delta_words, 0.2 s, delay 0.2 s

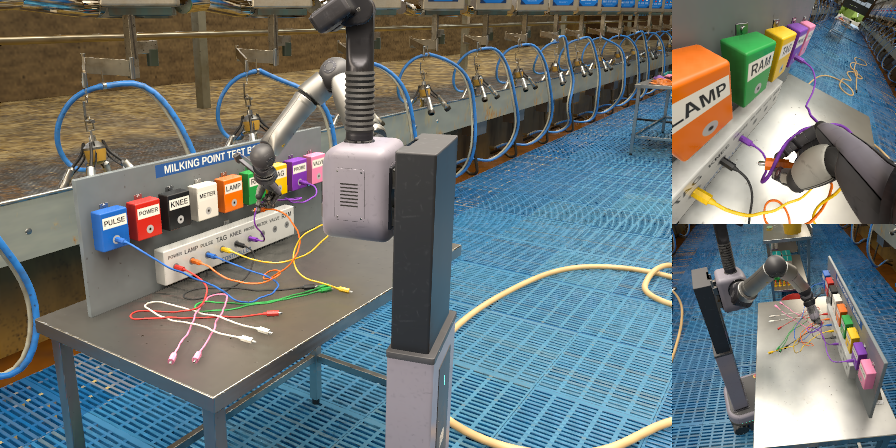R -225 533 1874, -43 90 10, 61 21 77, 0, tips 5 31 103, 13 50 105, 6 38 52, -8 36 47. Base. Camera 1530, 0 30 95, 100 0 0

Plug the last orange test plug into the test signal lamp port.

R right 47 down 8 near 28 tipnear 8 ccw 3 tipright 10 close 1t508512497i502487496m500500500r500500499 B500500500
